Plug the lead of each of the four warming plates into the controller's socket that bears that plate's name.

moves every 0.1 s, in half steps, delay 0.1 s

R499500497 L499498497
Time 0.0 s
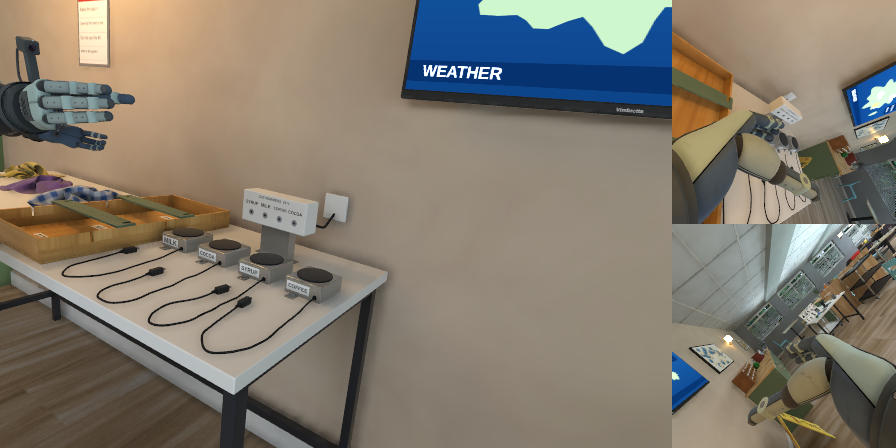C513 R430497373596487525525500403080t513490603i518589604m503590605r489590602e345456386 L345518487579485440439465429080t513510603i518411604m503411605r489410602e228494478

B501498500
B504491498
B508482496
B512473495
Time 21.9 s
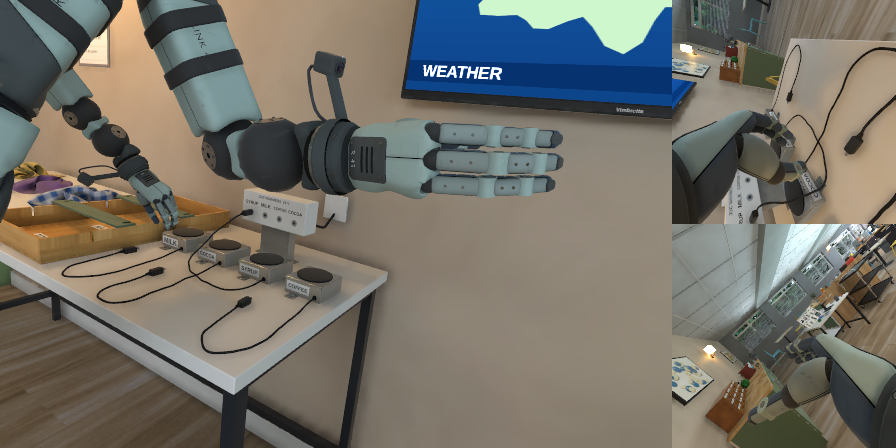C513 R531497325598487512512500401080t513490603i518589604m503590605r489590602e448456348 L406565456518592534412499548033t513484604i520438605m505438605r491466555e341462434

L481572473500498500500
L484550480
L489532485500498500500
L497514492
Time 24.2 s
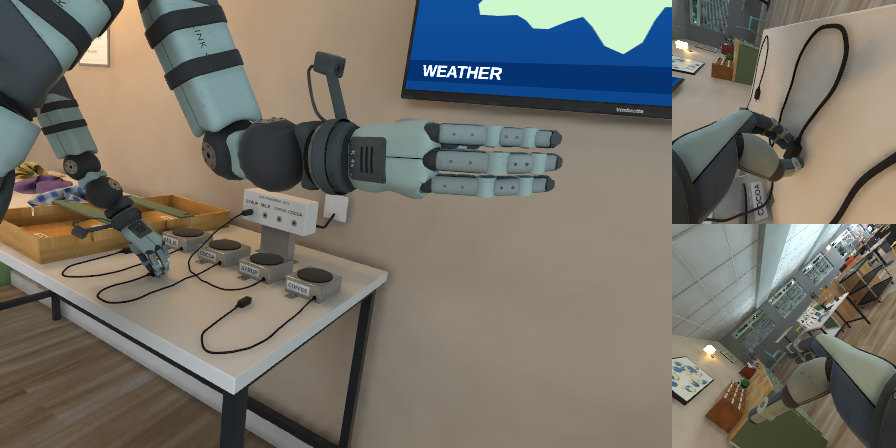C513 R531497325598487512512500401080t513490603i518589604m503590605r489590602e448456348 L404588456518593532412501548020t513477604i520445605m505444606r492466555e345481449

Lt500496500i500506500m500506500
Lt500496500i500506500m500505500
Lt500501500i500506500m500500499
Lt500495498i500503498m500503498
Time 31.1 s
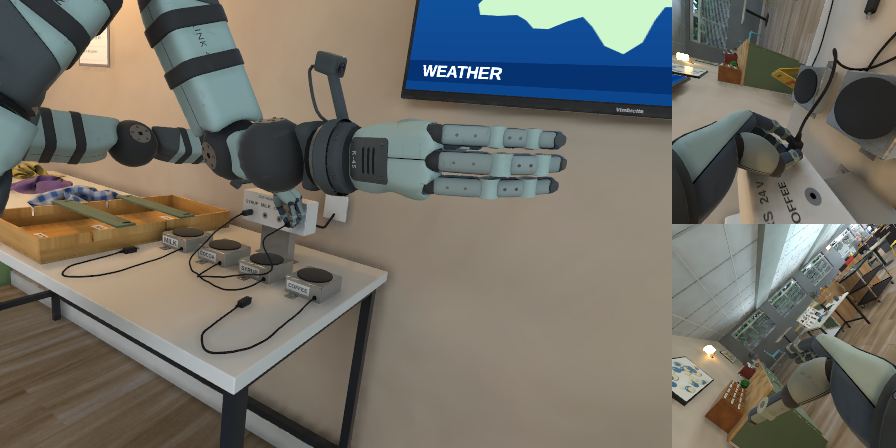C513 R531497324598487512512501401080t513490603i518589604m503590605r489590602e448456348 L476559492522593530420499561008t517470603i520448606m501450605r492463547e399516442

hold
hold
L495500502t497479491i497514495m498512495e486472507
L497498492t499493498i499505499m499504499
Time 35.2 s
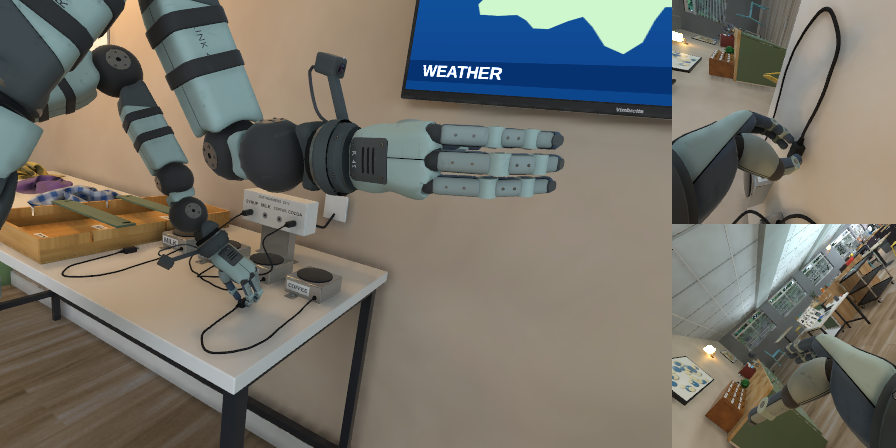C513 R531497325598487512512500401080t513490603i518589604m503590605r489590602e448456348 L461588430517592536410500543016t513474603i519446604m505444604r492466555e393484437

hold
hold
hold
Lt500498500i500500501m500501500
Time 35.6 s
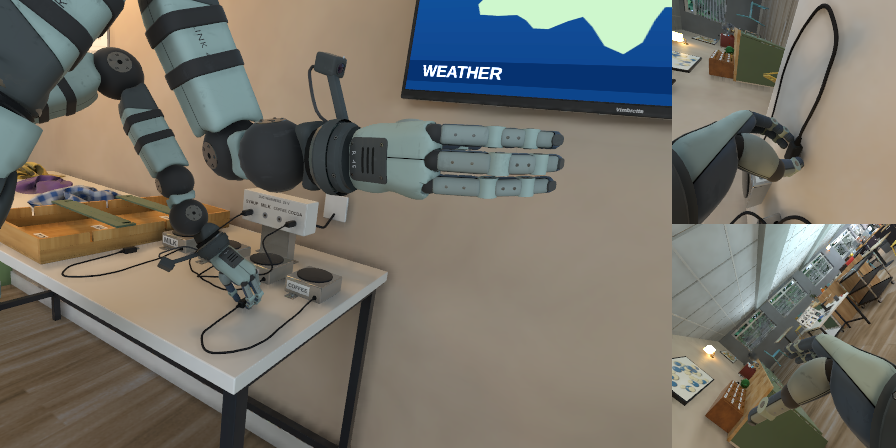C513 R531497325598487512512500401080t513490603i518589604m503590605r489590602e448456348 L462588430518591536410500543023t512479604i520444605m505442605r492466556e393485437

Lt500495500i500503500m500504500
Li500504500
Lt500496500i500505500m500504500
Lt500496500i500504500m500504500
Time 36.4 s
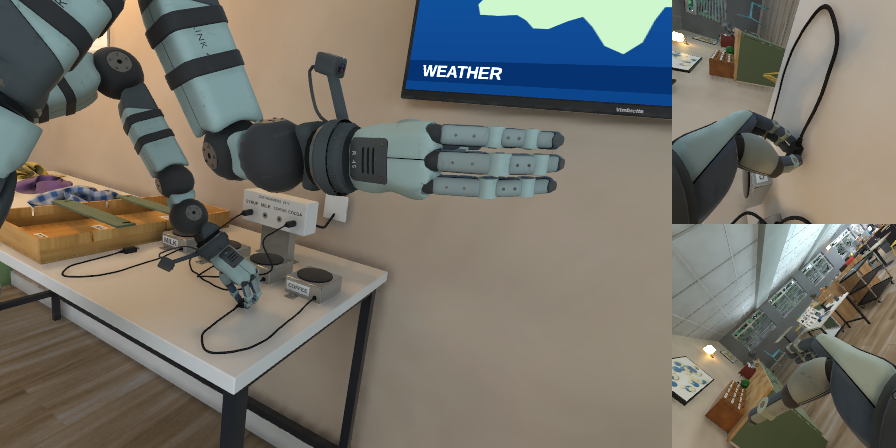C513 R531497325598487512512500401080t513490603i518589604m503590605r489590602e448456348 L462588430518591536410500543013t512475605i520449606m505449606r492466556e393485437

Lt503475490i498511496m499508495r500500497
L498498499t502479492
L497486501t502484494i499508497m499507497r500500498
L498468504500502500500i499509497r500500498
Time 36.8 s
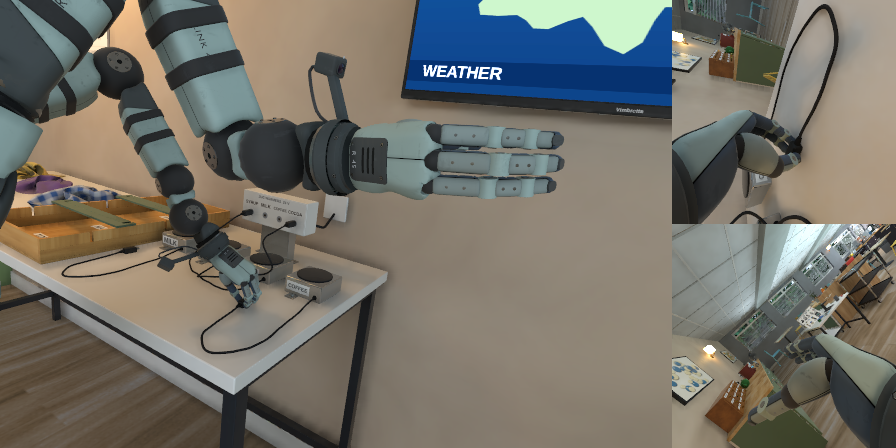C513 R531497325598487512512500401080t513490603i518589604m503590605r489590602e448456348 L462588430517592536410500543009t513471604i519449605m505449604r492466553e393485437

L499442508r500500498e472466499
L499424513500502500500r500500498
L497410518
L498402521500502500500t501484494m500507497r500500498
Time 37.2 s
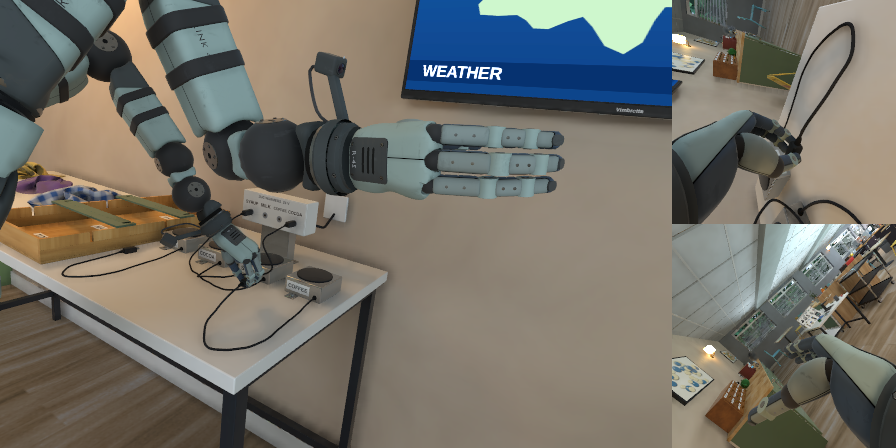C513 R531497325598487512512500401080t513490603i518589604m503590605r489590602e448456348 L462575433518591536410500544010t513472604i520449605m505449605r492466551e388477436

L497404533
L495414548500504500500
L490432570500504500500r500499498
L488452586499504502500
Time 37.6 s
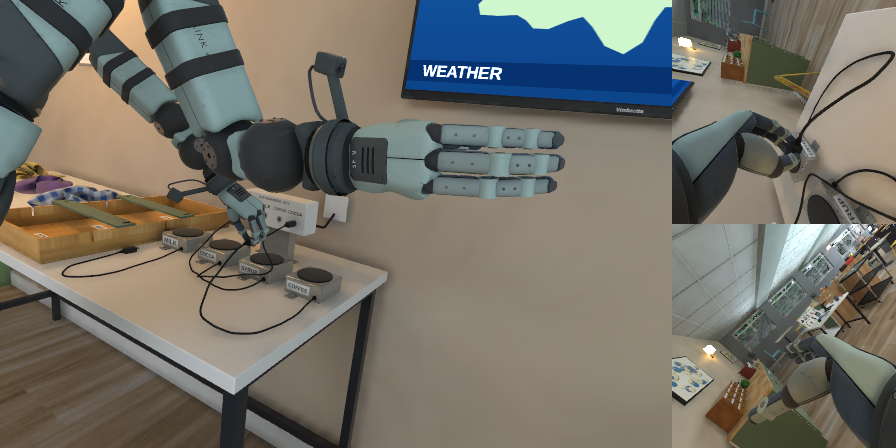C513 R531497325598487512512500401080t513490603i518589604m503590605r489590602e448456348 L461556442519592536411500546010t512471604i520449605m505449605r492466549e377467433

L487472594499504502500
L486486600500504500500
L489498599500504500500t502482493i498510496m500508496r499499499
L493504599500504500500t502480492i498511496m500509496
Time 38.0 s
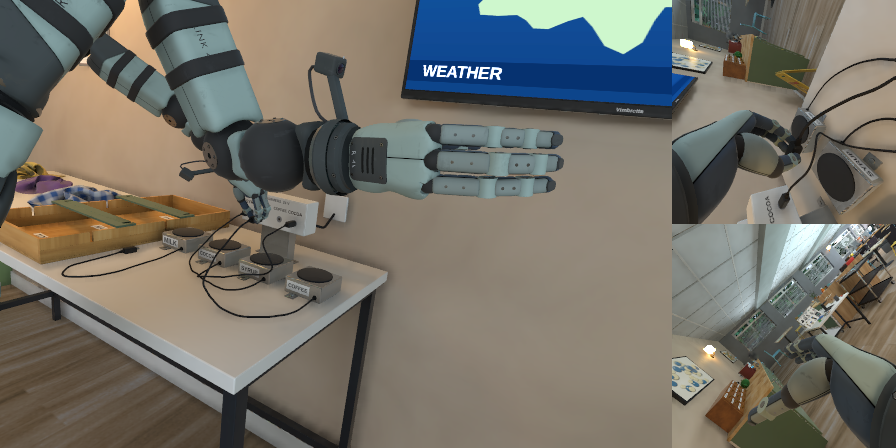C513 R531497325598487512512500401080t513490603i518589604m503590605r489590602e448456348 L458551463519592534413500549010t512471604i520449605m505449605r492465547e371469438

L500514598t503477490i498512495m500510495r500499500
L508522594501502498500
L515526578
L518526560
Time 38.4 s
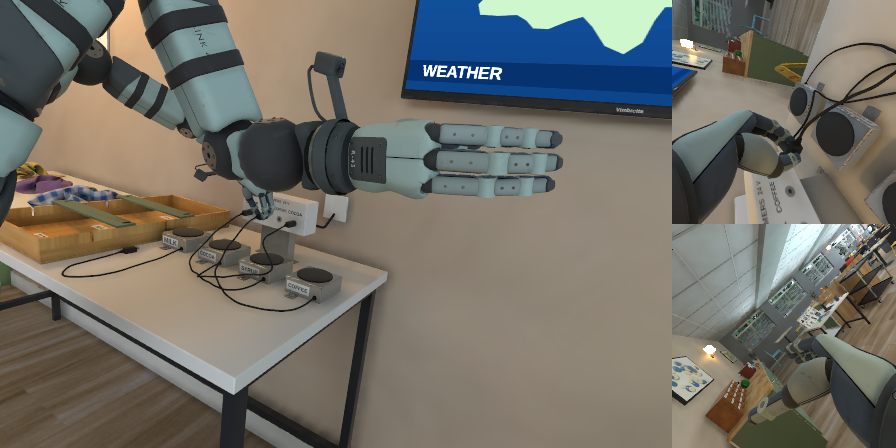C513 R531497325598487512512500401080t513490603i518589604m503590605r489590602e448456348 L459555484520592534414500551009t512471604i520450605m506449604r492464547e373480445

L518520540
L512514524
L504506510t502481492i499510496m499509496
Lt502485494i499508497m499507497
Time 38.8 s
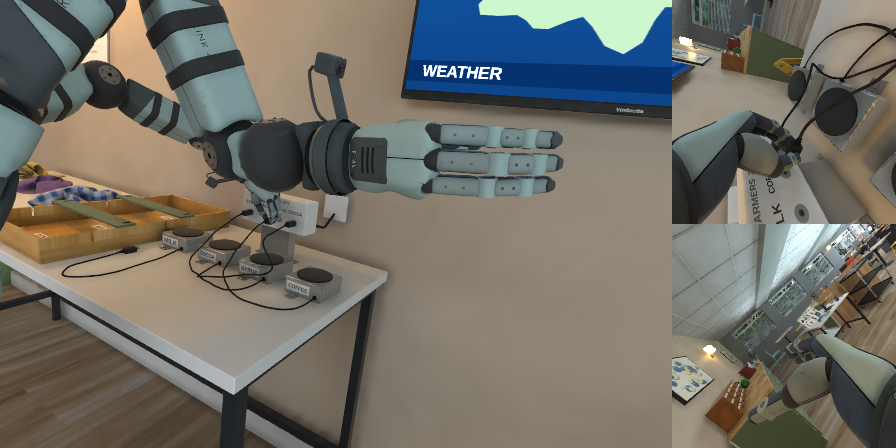C513 R531497325598487512512500401080t513490603i518589604m503590605r489590602e448456348 L462559492520592534414500551009t512471604i520449605m506449604r492464547e379490448

hold
L499498497
Lm499507497
L501498503
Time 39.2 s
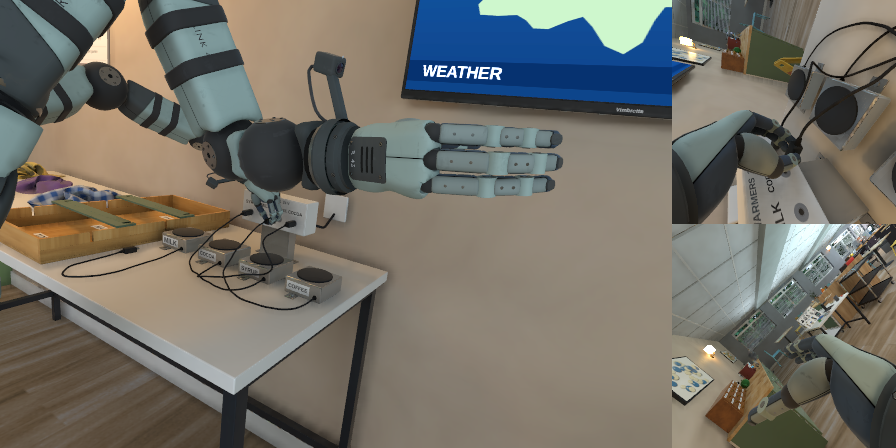C513 R531497325598487512512500401080t513490603i518589604m503590605r489590602e448456348 L462559492520592534414500551010t512472604i520449605m506449605r492464547e379491448

L503498508
L502498510
L502498510
L503498508
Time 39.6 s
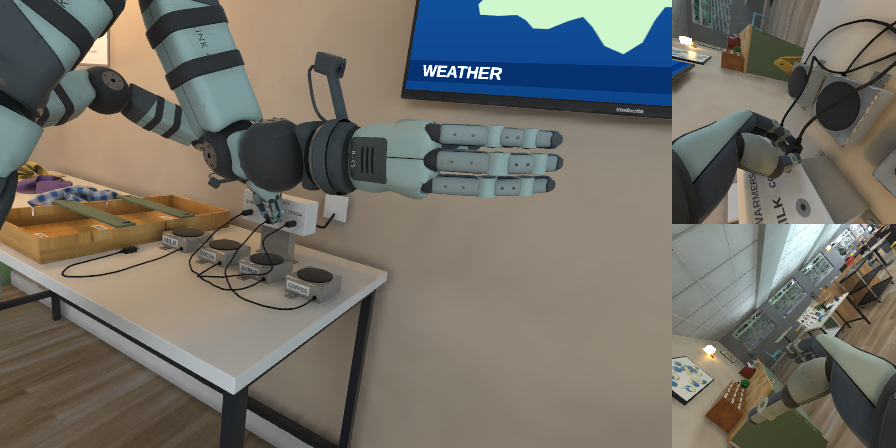C513 R531497325598487512512500401080t513490603i518589604m503590605r489590602e448456348 L463559494520592534414500551010t512472604i520449605m505449605r492464547e380492449

L503498508
L505496509
L505498509
L505498509502502501500t501482494i498510497m499508497
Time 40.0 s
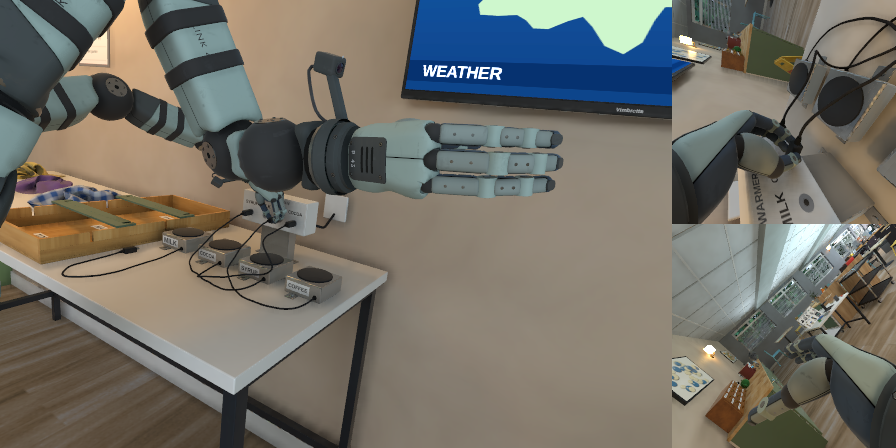C513 R531497325598487512512500401080t513490603i518589604m503590605r489590602e448456348 L464559496520592534414500551010t513471604i520449605m506449605r492464547e382495449

L503498508502504501500t501480492i498511496m499509496
L501500507501504498500t501478491i498513495m499511495
L500502511501504498500
L497500512
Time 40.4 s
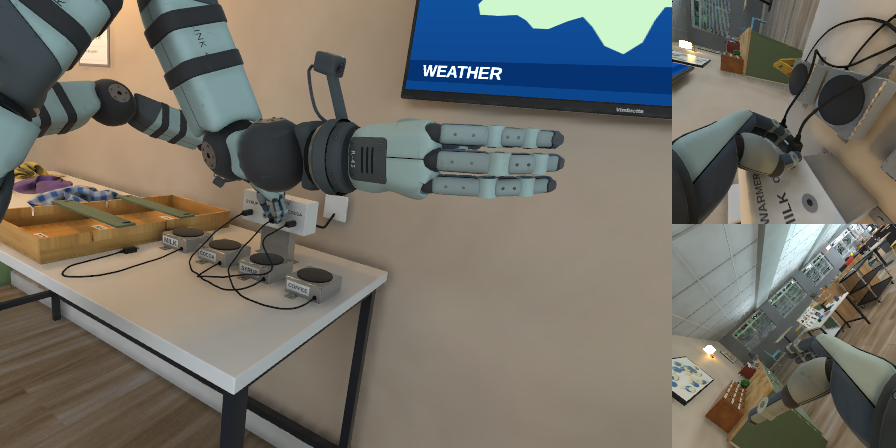C513 R531497324598487512512500401080t513490603i518589604m503590605r489590602e448456348 L465559496521592533416500554009t515471604i520448605m505449605r492464547e384498449

Lt499479491
hold
L498500510
hold
hold
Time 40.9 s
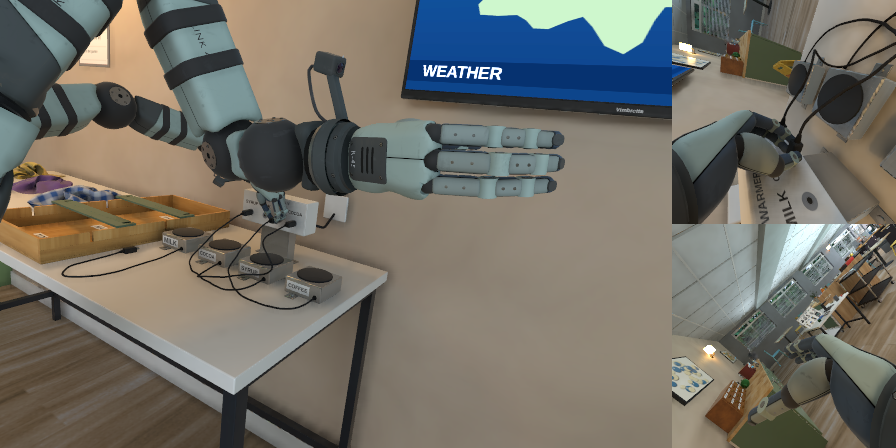C513 R531497324598487512512500401080t513490603i518589604m503590605r489590602e448456348 L465559497521592533416500555009t515471604i521448605m505449605r492464547e384500449

L498500506503500499500t499476489i497515494m499512494
L499500502503502499500t499474487i497516493m499513493
L501500509501504498500t499473487
L503500514i496516493
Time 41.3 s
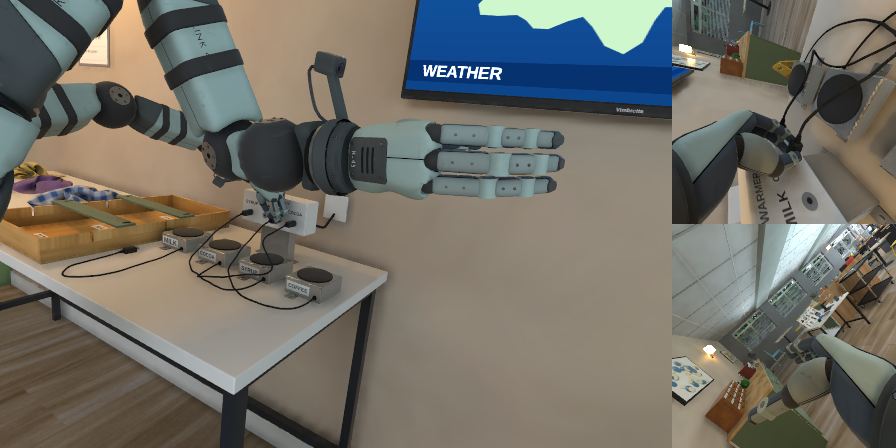C513 R531497325598487512512500401080t513490603i518589604m503590605r489590602e448456348 L465559497522592533417500556009t514471604i521449605m504450604r492464547e384499449

L502500516
L502502516502500501500
L498500514
L498500516
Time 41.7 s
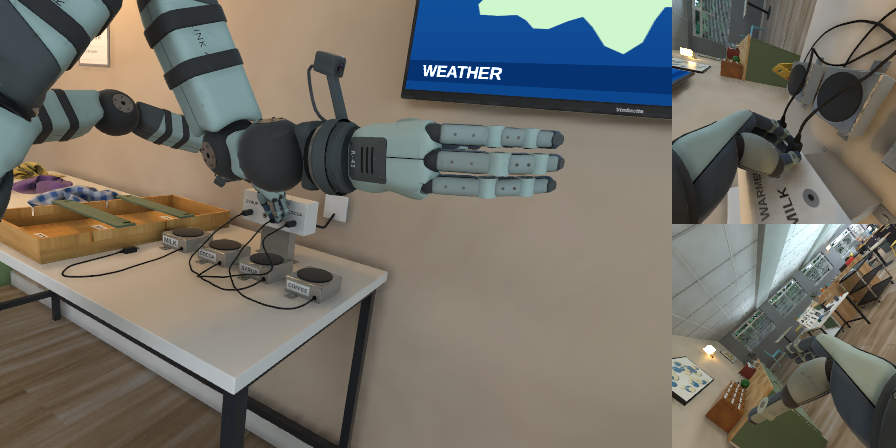C513 R531497324598487512512500401080t513490603i518589604m503590605r489590602e448456348 L465559498522592532418500558008t514470604i519448605m504450604r492464547e386503449

Lt502472486
L498500516
hold
hold
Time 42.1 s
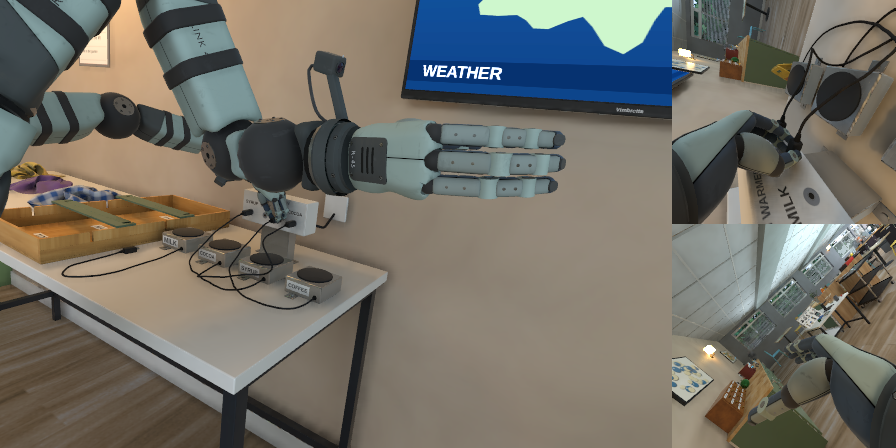C513 R531497324598487512512500401080t513490603i518589604m503590605r489590602e448456348 L465559498522592532419500558008t516469603i519448605m504449604r492464547e386504449

L497500503t500479491i499513496m501510496
L494502493t500493498i500505499m500504499
L495502491t501500500i499500500m499500500
L492502492t501500500i499499500m499499500
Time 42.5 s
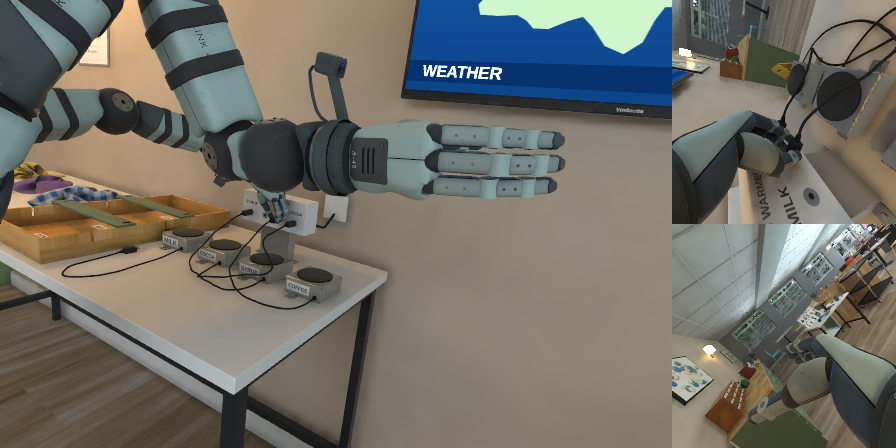C513 R531497325598487512512500401080t513490603i518589604m503590605r489590602e448456348 L465559498523592533418500557009t515470604i520447605m504449605r492464547e385501449

L492500492t501500500
L494498493t501500499i500499499m500499499
L491488490t500502499i500497499m500498499
L487474484t499509500i500493500m501493500r500501502
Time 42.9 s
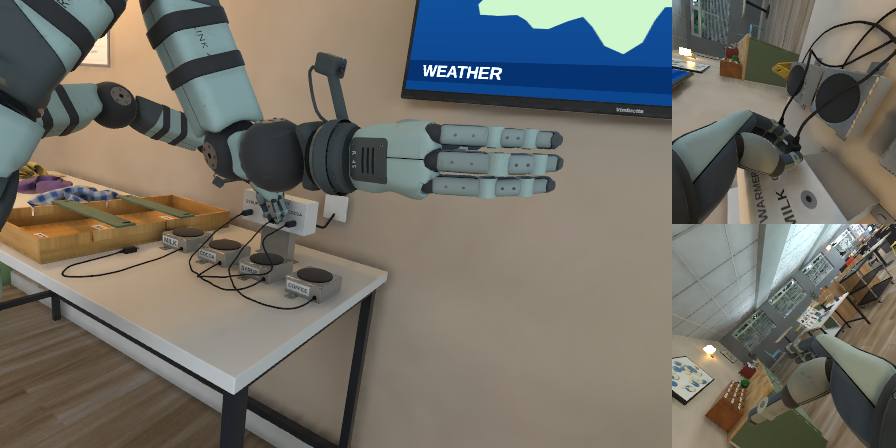C513 R531497325598487512512500401080t513490603i518589604m503590605r489590602e448456348 L464559497522592533418500557013t516472604i519445605m503447605r492464547e383499449

L476456475t498512501i501490501m501489501r500502505
L461446469t498513501i501489500m501488501r500502505
L440448468t498513501i501490500m501488501r500501505
L417460470t499512500i500490500m501490500r500500504e421436493
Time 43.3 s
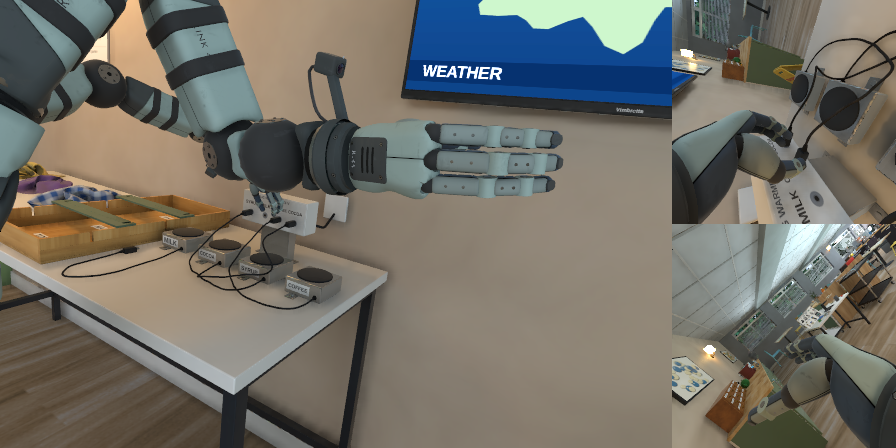C513 R531497325598487512512500401080t513490603i518589604m503590605r489590602e448456348 L460552493522592533418500557034t514483604i520435606m504436605r492466551e377487448

L404478475t499508500i500494500
L399494482i500498500m500498500
L398502484
L398504484
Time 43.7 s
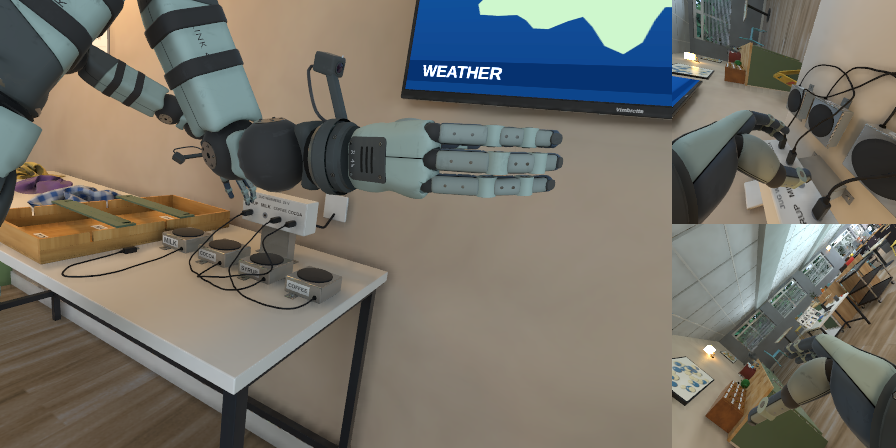C513 R531497325598487512512500401080t513490603i518589604m503590605r489590602e448456348 L440546487523592533418500557055t513494605i520426605m505427605r492466555e359475446

L398504484
L398502484
L396502485
L398504486
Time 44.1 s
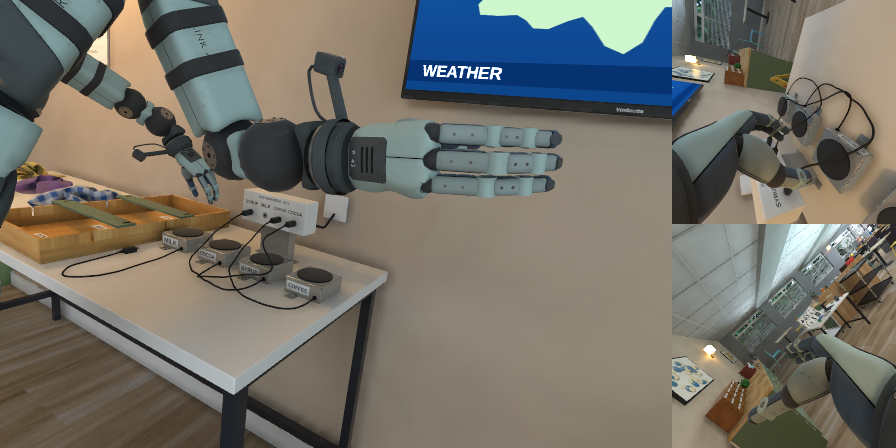C513 R531497325598487512512500401080t513490603i518589604m503590605r489590602e448456348 L418547484523592533417500557055t512495605i520427606m505427605r492466555e341470441

L400512486
L404524486
L412542487
L421560487e486506498
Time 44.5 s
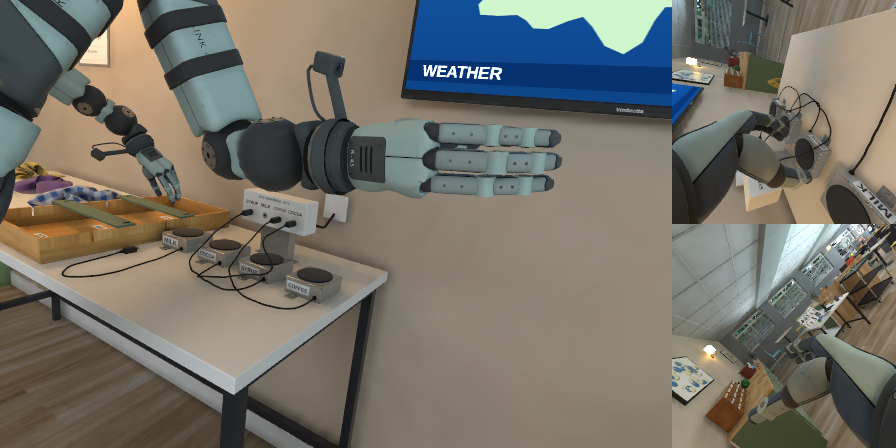C513 R531497325598487512512500401080t513490603i518589604m503590605r489590602e448456348 L396550481523592533418500557055t512495605i520427606m505427605r492466555e326469436

L433574489498498499500e516506513
L443580491e532512526
L453574493e526522530
L461562495
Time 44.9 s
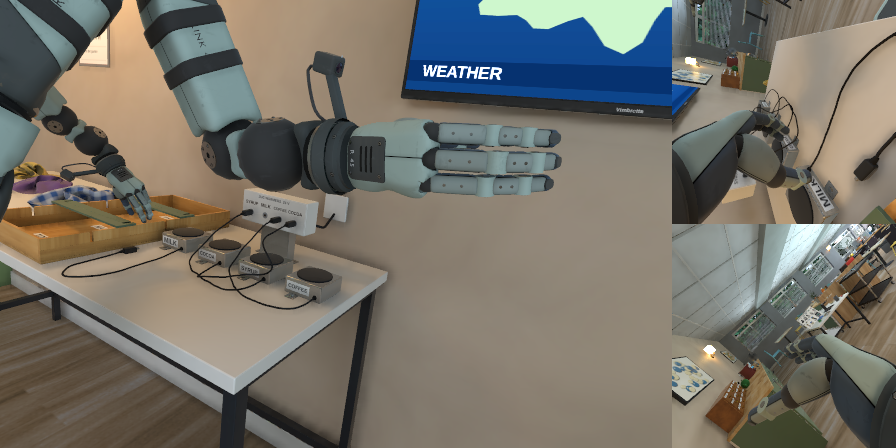C513 R531497325598487512512500401080t513490603i518589604m503590605r489590602e448456348 L381565479523592532417501556055t512495605i520427606m505427605r492466555e327471438

L470546494
L481528494
L489514495
hold
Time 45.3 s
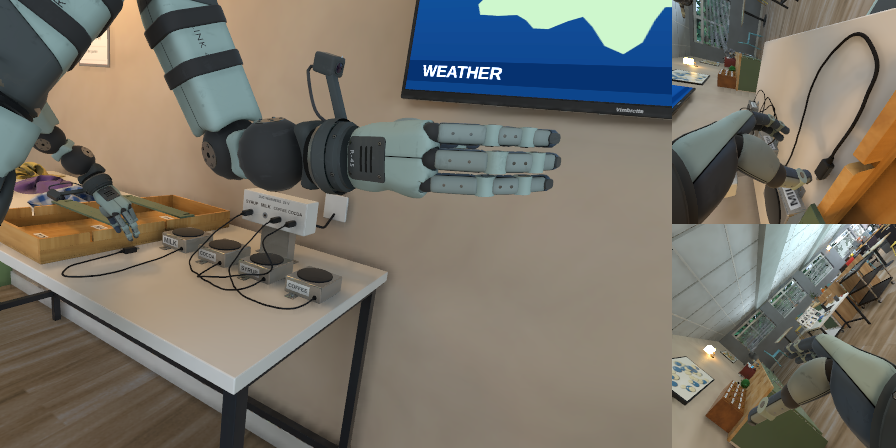C513 R531497325598487512512500401080t513490603i518589604m503590605r489590602e448456348 L374577478523592532417501556055t512495605i520427606m505427605r492466555e327476442

hold
hold
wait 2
L502498496
hold
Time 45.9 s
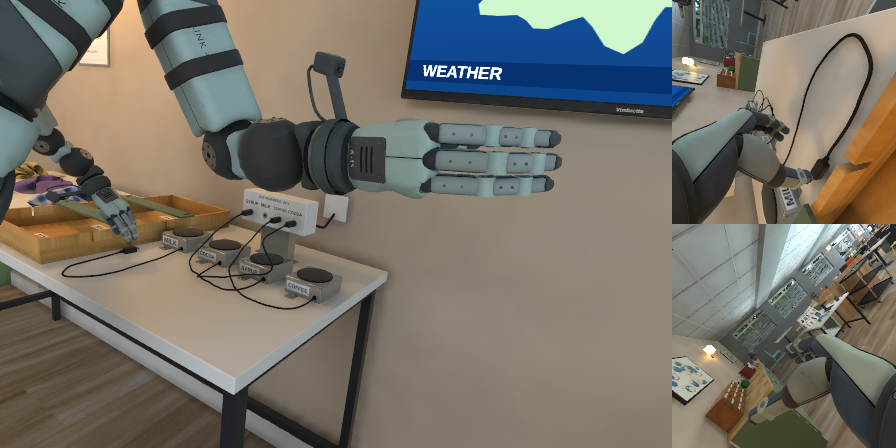C513 R531497325598487512512500401080t513490603i518589604m503590605r489590602e448456348 L374577478523592532417501556055t512495605i520427606m505427605r492466555e327476442

hold
hold
L506502507t500499500m500501500
L513510516499502502500t500494500i500502500m500503500
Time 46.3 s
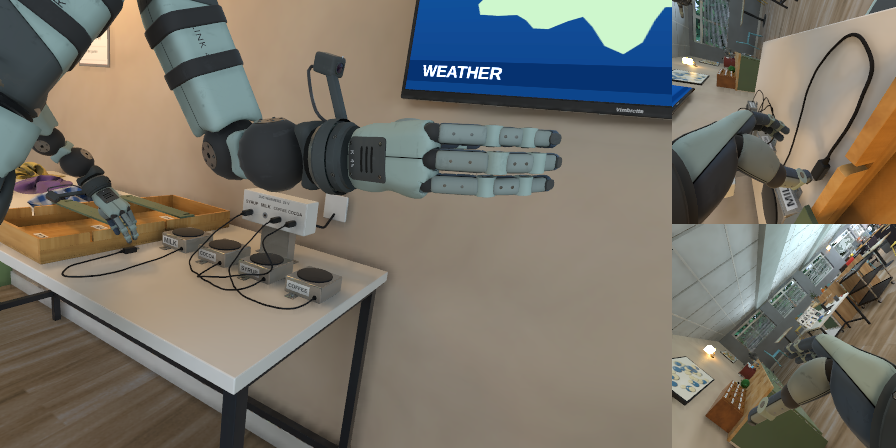C513 R531497325598487512512500401080t513490603i518589604m503590605r489590602e448456348 L374577478523592532417501556055t512495605i520427606m505427605r492466555e327476442

L513526516t500499500i500501500m500501500
L510538513501500503500
L504538506
L501530498
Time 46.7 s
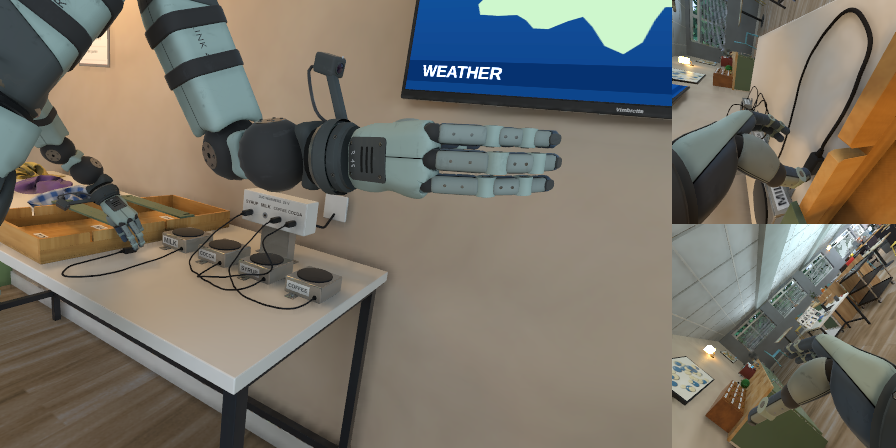C513 R531497325598487512512500401080t513490603i518589604m503590605r489590602e448456348 L377583482521592532418499557052t512493605i520428606m505429605r492466555e329481446

L499520497
L500512496
L502506496
hold
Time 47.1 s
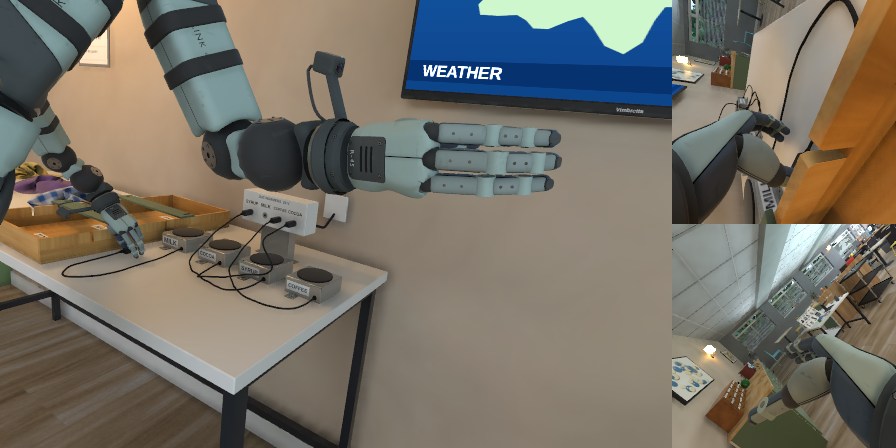C513 R531497325598487512512500401080t513490603i518589604m503590605r489590602e448456348 L377588482521592532417499556052t512493605i520428606m505428605r492466555e330485448

hold
hold
Lt500497500i500503500m500504500
L499500497t500494500i500506500m500507500
Lt500491500i500510500m501510500
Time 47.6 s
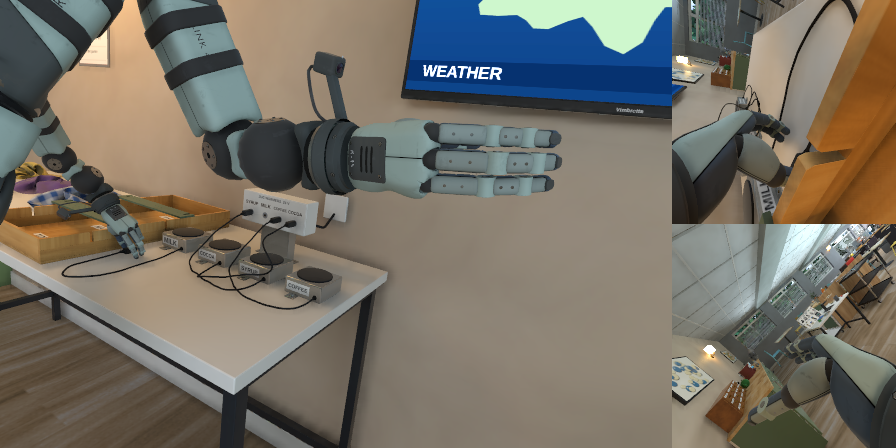C513 R531497325598487512512500401080t513490603i518589604m503590605r489590602e448456348 L377588482521592532418499557049t512492605i520429606m505430606r492466555e330485449

Lt500489500i500511500m501511500
Lt500489500i500512500m500505500
L498500499t500496500i500506500m500505500
Lt500496500i500505500m500503500
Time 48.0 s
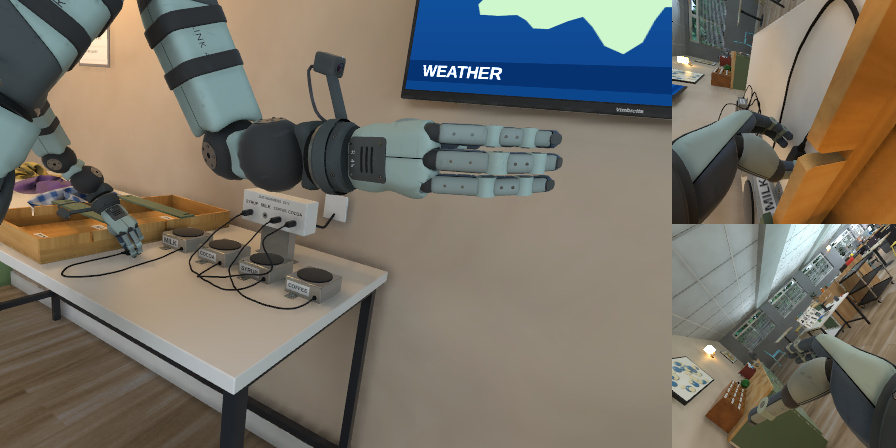C513 R531497325598487512512500401080t513490603i518589604m503590605r489590602e448456348 L377588482522592532418500557026t512480605i520441606m505441606r492466555e330486449

Lt500497499i500503499m500503499
Lt501487497i500508498m500507498r500500498
L499502497t502479493i499512497m499511496
Lt502483494r500500498
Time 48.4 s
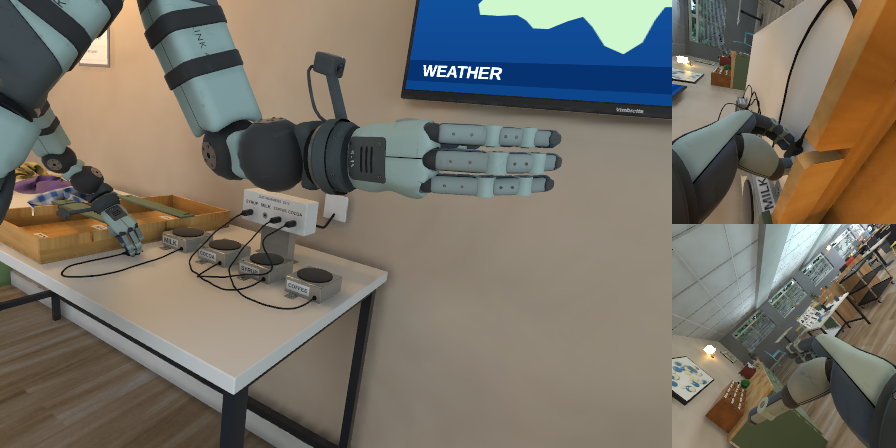C513 R531497325598487512512500401080t513490603i518589604m503590605r489590602e448456348 L377588482521592532417500556013t513472603i520447604m505447604r492466554e330486449

L501500498t499507502i501496501m500496501r500500502
Lt499509502i501495501
Lt499509502i501494501m501495501
Lt500503501m500498501
